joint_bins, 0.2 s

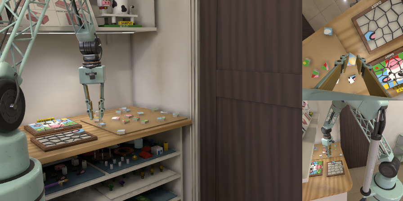R joints -39 36 109 -1 34 -11, 600 464 79, 2 1 -100, -77 63 -1, 32. Torso joints 7. Base. Camera -143 -883 425, 62 76 -18, 77 -64 -3

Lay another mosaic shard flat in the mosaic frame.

119 122 145 128 119 81 0 128 128 128 128
